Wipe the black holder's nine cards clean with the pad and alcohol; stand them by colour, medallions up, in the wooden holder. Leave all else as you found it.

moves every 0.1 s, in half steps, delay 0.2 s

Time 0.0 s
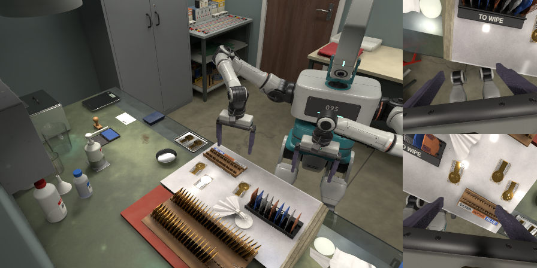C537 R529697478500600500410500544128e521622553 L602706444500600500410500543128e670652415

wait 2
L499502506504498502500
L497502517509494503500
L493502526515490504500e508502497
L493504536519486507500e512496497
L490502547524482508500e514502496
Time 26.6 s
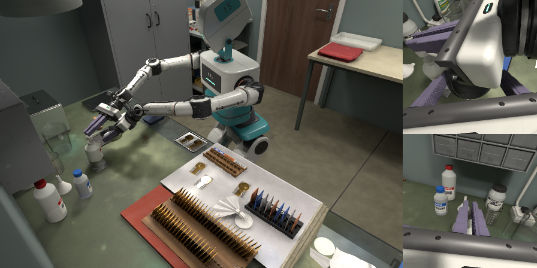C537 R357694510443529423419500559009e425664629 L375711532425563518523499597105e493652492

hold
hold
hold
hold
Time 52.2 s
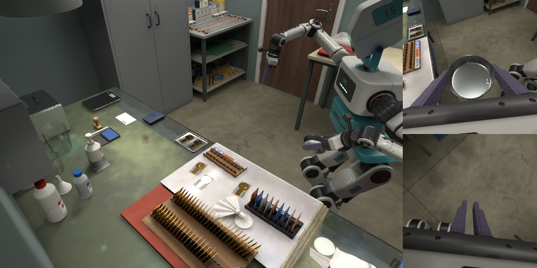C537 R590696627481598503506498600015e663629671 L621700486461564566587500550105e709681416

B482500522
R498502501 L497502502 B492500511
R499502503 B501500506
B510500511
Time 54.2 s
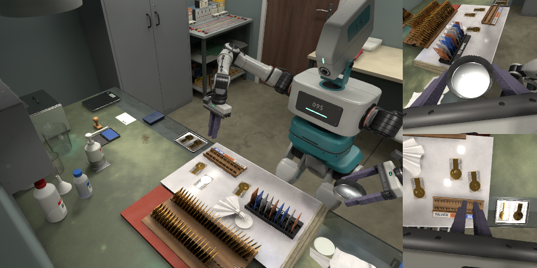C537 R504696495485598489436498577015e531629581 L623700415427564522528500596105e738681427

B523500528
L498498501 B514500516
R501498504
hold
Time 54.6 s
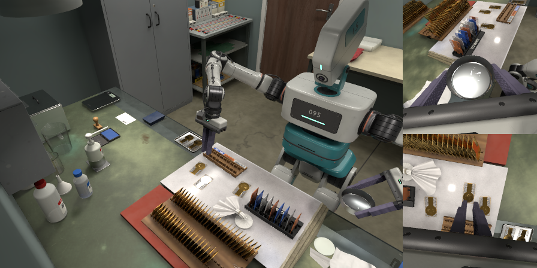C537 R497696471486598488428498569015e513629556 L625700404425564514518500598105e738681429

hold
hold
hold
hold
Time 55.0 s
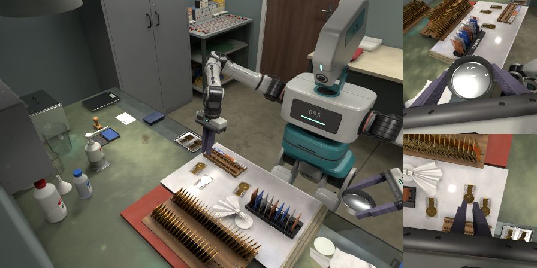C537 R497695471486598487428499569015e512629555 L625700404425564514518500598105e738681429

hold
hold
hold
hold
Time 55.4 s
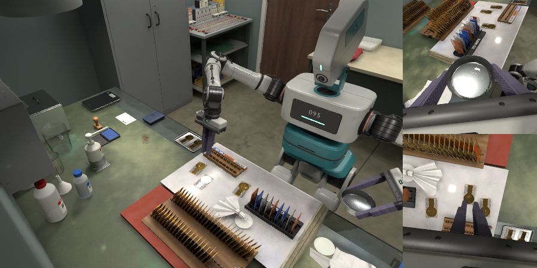C537 R497696471486598487428499569015e512629555 L624700404425564514518500598105e738681429

hold
hold
hold
hold
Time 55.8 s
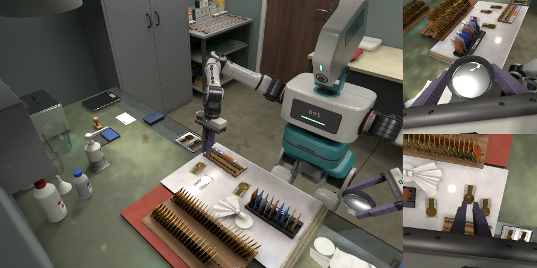C537 R497696471486598487428499569015e512629555 L624700404425564514518500598105e738681429

hold
hold
hold
hold
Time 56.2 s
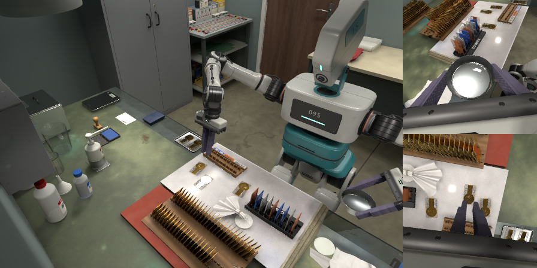C537 R497696471486598487428499569015e512629555 L624700404425564514518500598105e738681429

hold
hold
hold
hold
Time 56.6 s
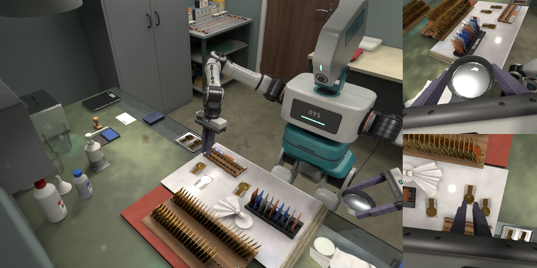C537 R497696471486598487428499569015e512629555 L624700404425564514518500598105e738681429

hold
hold
hold
hold
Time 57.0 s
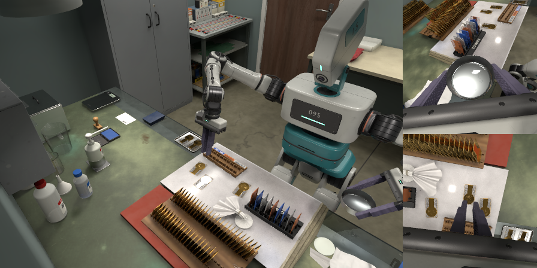C537 R497696471486598487428499569015e512629555 L624700404425564514518500598105e738681429

hold
hold
hold
hold
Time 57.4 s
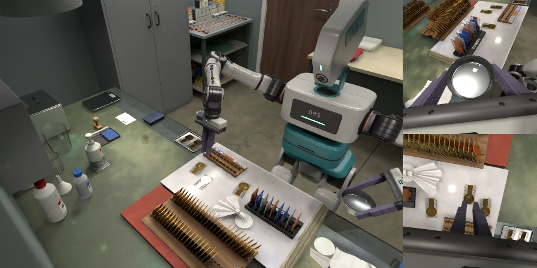C537 R497696471486598487428499569015e512629555 L624700404425564514518500598105e738681429

hold
hold
hold
hold
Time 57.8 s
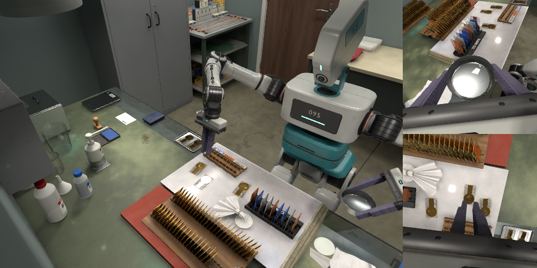C537 R497696471486598487428499569015e512629555 L624700404425564514518500598105e738681429

hold
hold
hold
hold
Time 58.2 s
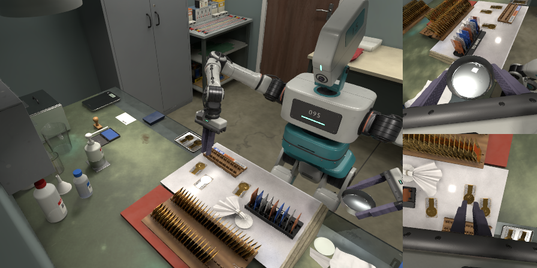C537 R497696471486598487428499569015e512629555 L624700404425564514518500598105e738681429

hold
hold
hold
hold
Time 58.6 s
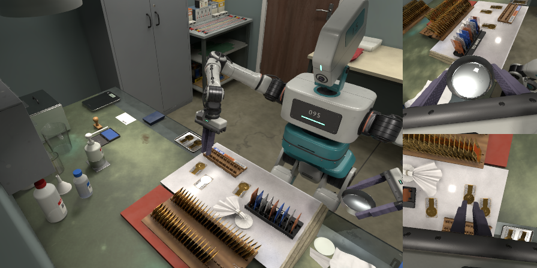C537 R497696471486598487428499569015e512629555 L624700404425564514518500598105e738681429

hold
hold
hold
L500502500
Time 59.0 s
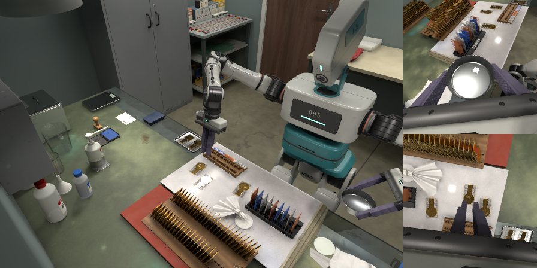C537 R497696471486598487428499569015e512629555 L624700404425564514518500598105e738681429

L501514497
L500530493
L499552488
L500572486500498500500e503504512
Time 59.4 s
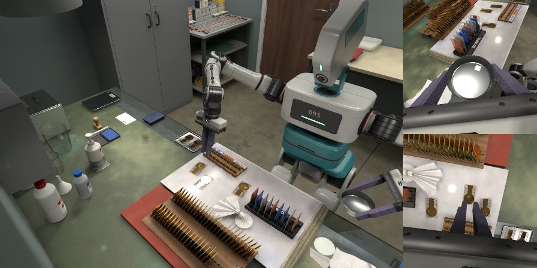C537 R497696471486598487428499569015e512629555 L624702403425564514518500598105e738681429

L500582486e502506511
L498584487
L499580488e502482492
L501574494e502468484
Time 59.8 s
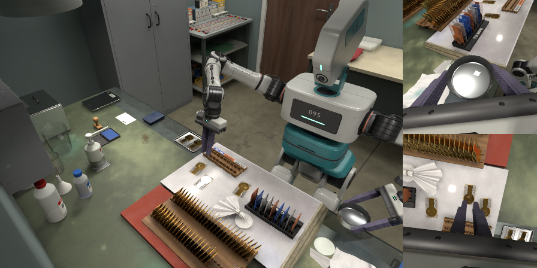C537 R497695471486598487428499569015e512629555 L624718400424564514517500598105e739681431

L502562499e499468481
L502548499e499470481
L502534499e496480483
L500526500e498484487
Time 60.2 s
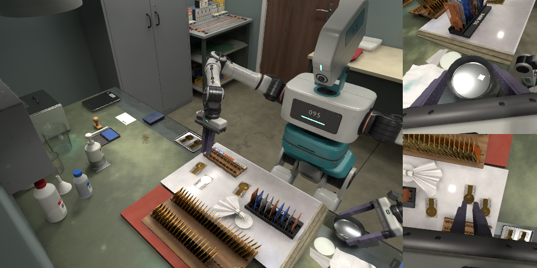C537 R497696471486598487428499569015e512629555 L624734399424564513517500598105e739676428

L500516500e497486488
L500508500e497490492
L500506500
hold
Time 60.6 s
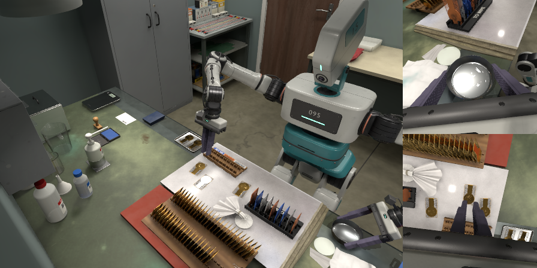C537 R497695471486598487428499569015e512629555 L624738399424564513517500599105e738672425

hold
hold
hold
hold
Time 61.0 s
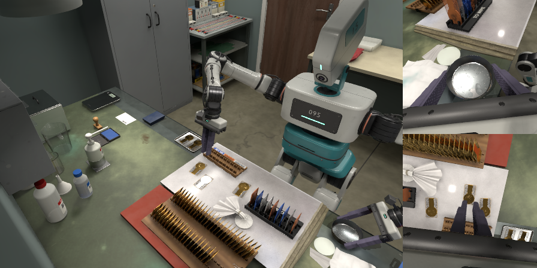C537 R497696471486598487428499569015e512629555 L624738399424564513517500598105e738671424

hold
hold
hold
hold
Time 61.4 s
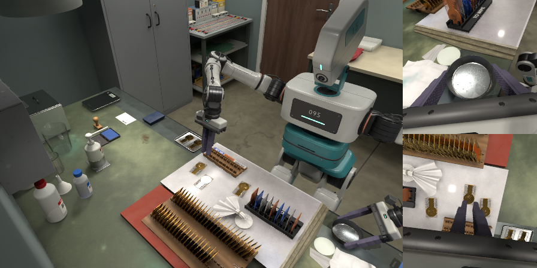C537 R497696471486598487428499569015e512629555 L624738399424564513517500598105e738671424

hold
hold
hold
hold
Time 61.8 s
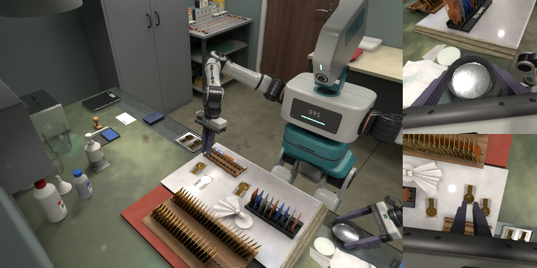C537 R497695471486598487428499569015e512629555 L624738399424564513517500598105e738671424

L500500500500500500500
hold
hold
hold
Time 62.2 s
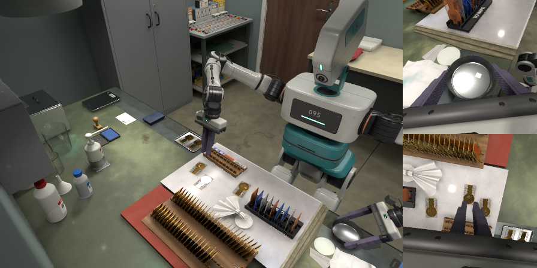C537 R497696471486598487428499569015e512629555 L624738399424564513517500598105e738671424

hold
hold
hold
hold
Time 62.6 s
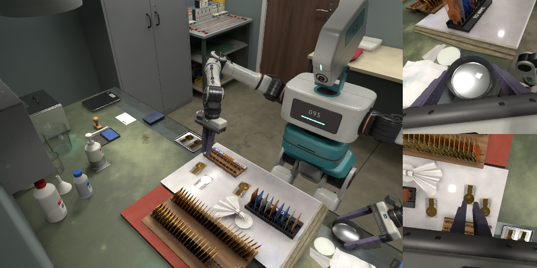C537 R497695471486598487428499569015e512629555 L624738399424564513517500598105e738672424

L500500500500500500524
hold
hold
hold
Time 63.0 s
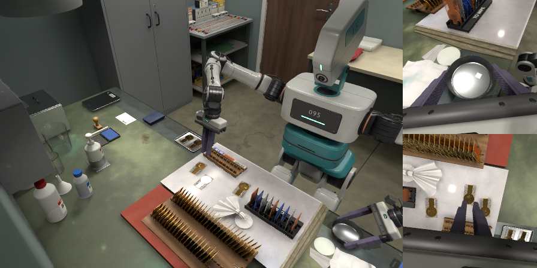C537 R497695471486598487428499569015e512629555 L624738399424564513517500598105e738672425

hold
hold
L500498500
L503488498e501494502
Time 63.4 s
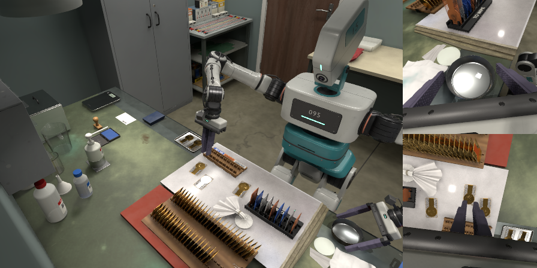C537 R497695471486598487428499569015e512629555 L624738399424564513517500598128e738672425

L508474497501498497500e506488508
L512450492501496497500e509488518
L510428486501494497493e509494521
L493426483503484491500e505490504
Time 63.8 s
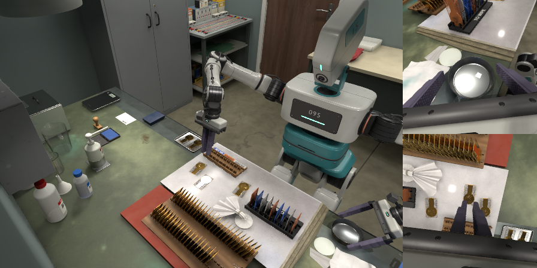C537 R497695471486598487428499569015e512629555 L625734399425565513516500599128e739670426

L472434483504472485483e491482475
L456452488505464482500
L450466493507460481500
L446472495507460481491
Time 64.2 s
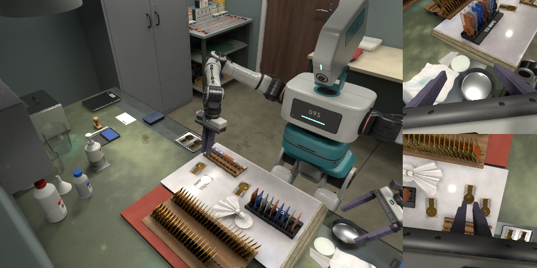C537 R497695471486598487428499569015e512629555 L622719395429571502501497600111e739667426

L443470497506458479500
L440466499507454478491
L438466505507450478500
L438466515509448477500
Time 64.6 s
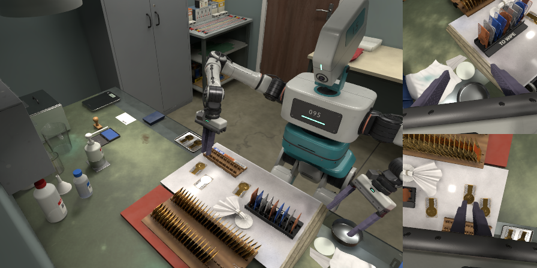C537 R497695471486598487428498569015e512628555 L610712394443581486470496595094e726661407

L436468523510446479491e328430429
L436478530513444484500e332434460
L433490530515442490493
L427500527517440496500
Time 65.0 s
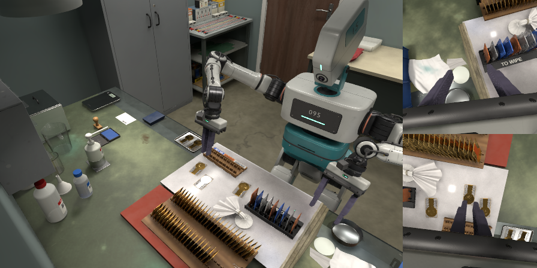C537 R497696471486598487428498569015e512629555 L596705398466590473434497575084e692649386

L421506526519440499492
L417506524519440499500
L413504521517442501492e394490525
L411504521517442501500
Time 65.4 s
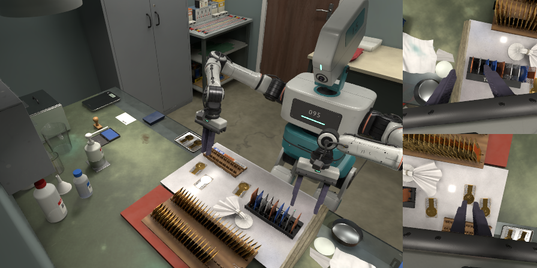C537 R497695471486598487428498569015e512629555 L580705404482595474408493538069e661641384

L410504519518440502492
L408506518518440502500
L408504518517442501493
L408504520516442502500
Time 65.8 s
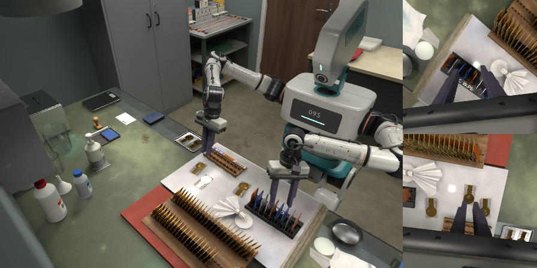C537 R497695471486598487428498569015e512629555 L560706408494598482401492491053e637640391

L410504519516442502493
L413504517516446502500
L427504513514454503497
L445502508509468503500
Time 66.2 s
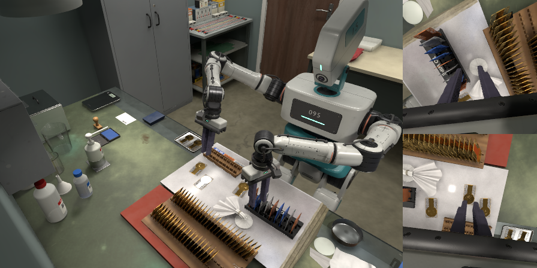C537 R497695471486598487428498569015e512629555 L540706413500600494414497449039e617644404

L466500503504480502500
L486500500
hold
hold
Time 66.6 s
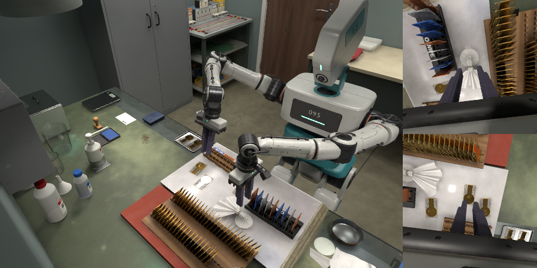C537 R497696471486598487428498569015e512629555 L530707415501600500428501431036e605647418

hold
hold
L502514499
L503532501e508508487
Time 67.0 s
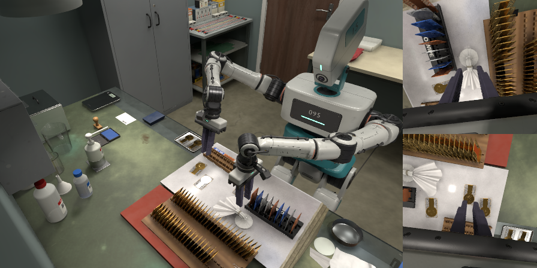C537 R497696471486598487428499569015e512629555 L530707415500600500428500431036e605648418

L503558501
L503576501
L503584501
L500576500
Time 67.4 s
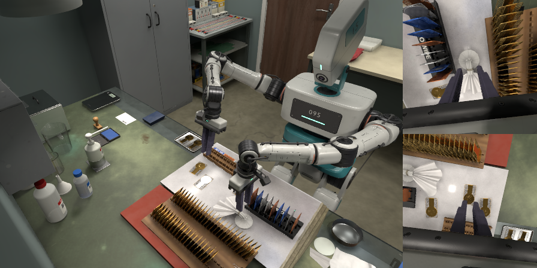C537 R497695471486598487428499569015e512629555 L531716415500600500428500431036e606650416

L500556500
L500534500
L500514500
hold
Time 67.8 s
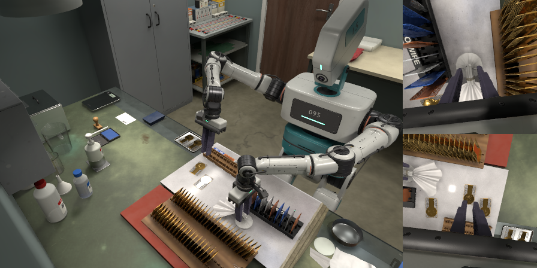C537 R497696471486598487428499569015e512629555 L531731415501600500427500431036e606659414

hold
L500500500501500502464
hold
hold
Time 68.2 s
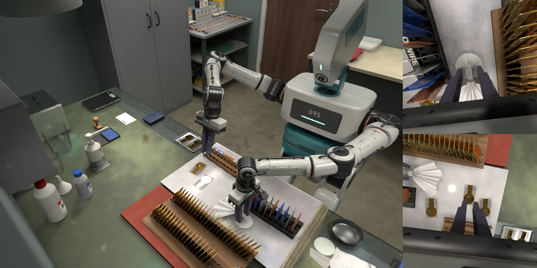C537 R497696471486598487428499569015e512629555 L531732415500600500427500431036e606660414

hold
hold
hold
hold
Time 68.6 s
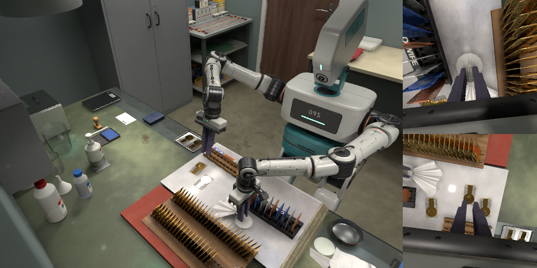C537 R497696471486598487428499569015e512629555 L531732415500600500428500431016e606660414

hold
hold
hold
hold
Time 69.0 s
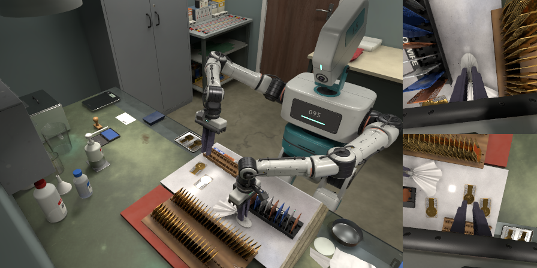C537 R497696471486598487428499569015e512629555 L531732415500600500428500431010e606660414

L500484500
L500464500
L500438500e499460503
L500416500
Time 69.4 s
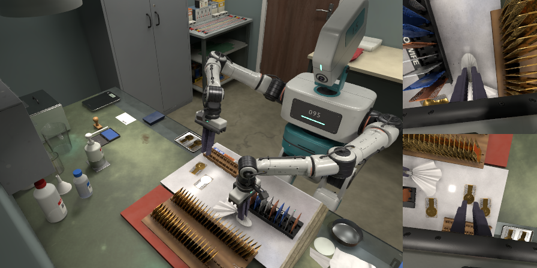C537 R497696471486598487428499569015e512629555 L531729415500600500427500431010e606659414

L500402500
L503400501
L510406501499502498500
L521418498499506498500
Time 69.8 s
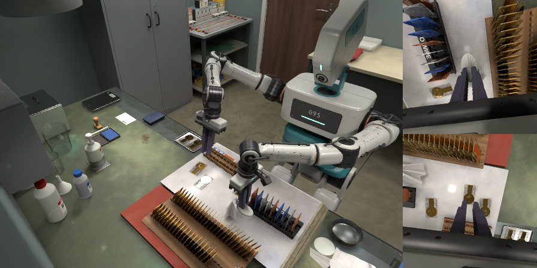C537 R497696471486598487428499569015e512629555 L531711415499600500428500431010e606650415

L544444495500514500500
L572468493500522500500e566474430
L593486491502526499500e582482421
L602498490502530499500e587492425
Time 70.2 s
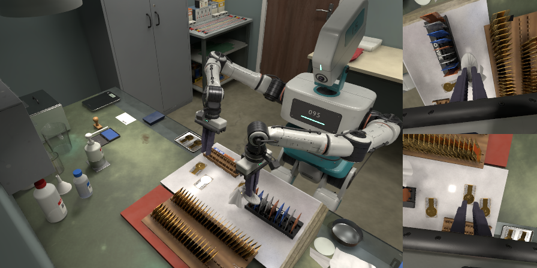C537 R497696471486598487428499569015e512629555 L538695414499600499422499437010e611641412

L604502491502532499500e588500434
L605502492501532497500e586506445
L605502492502532496500e587506454
L604502491502530496500
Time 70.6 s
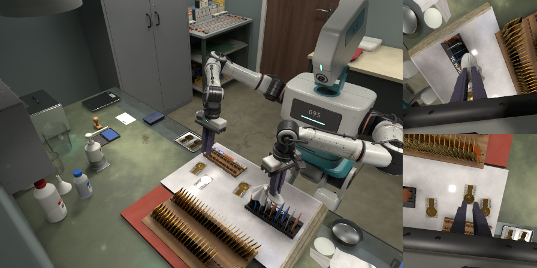C537 R497696471486598487428499569015e512629555 L560694412498600499410498456010e630639395

L604502491501530497500
L604502491501532497500
L604506491502532499500
L603512492502532499500
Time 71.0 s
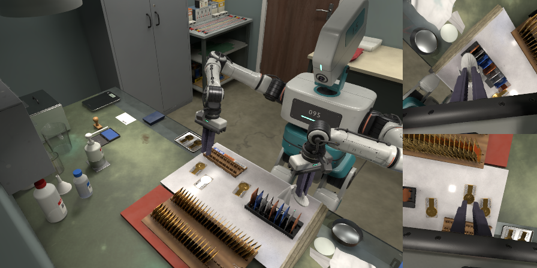C537 R497696471486598487428499569015e512629555 L583694410499600499402499478010e650640386

L598524492501530497500
L594536493501528497500
L591548492501528497500
L588554492501526497500
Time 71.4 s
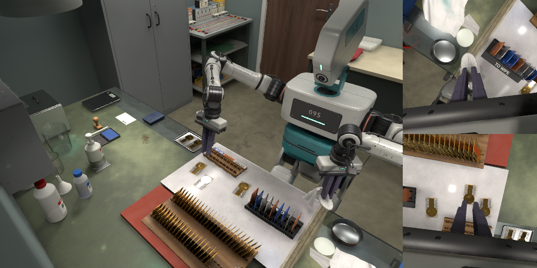C537 R497696471486598487428499569015e512629555 L605698408499600499400499502010e672645383

L582554494501524497500
L576548495502524499500
L557536496502518499500
L538524496499510498500
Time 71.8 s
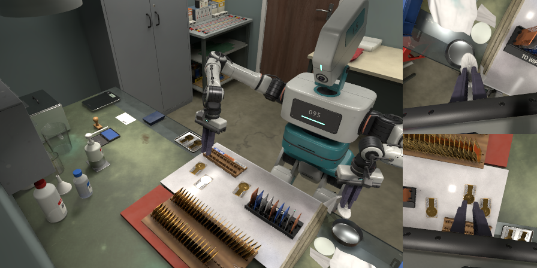C537 R497696471486598487428499569015e512629555 L624709407499600500402499521010e693653385

L518512498499506498500
hold
hold
hold
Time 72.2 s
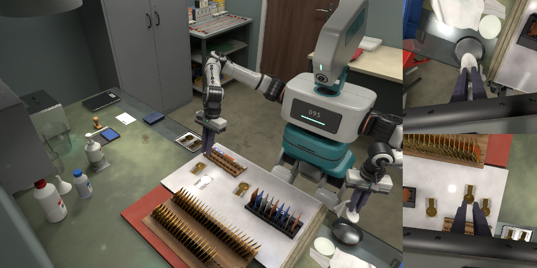C537 R497696471486598487428499569015e512629555 L631714406500600500404500529010e703657389

hold
hold
hold
hold
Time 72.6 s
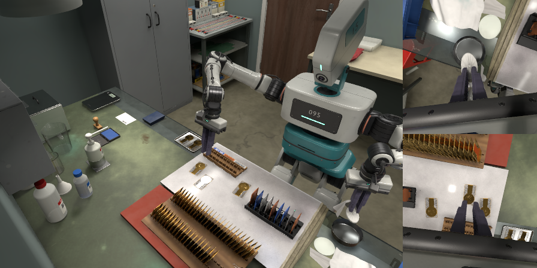C537 R497696471486598487428499569015e512629555 L631714406500600500404500529010e703657389

hold
hold
R516504487 L498518494
R534508472 L494536487
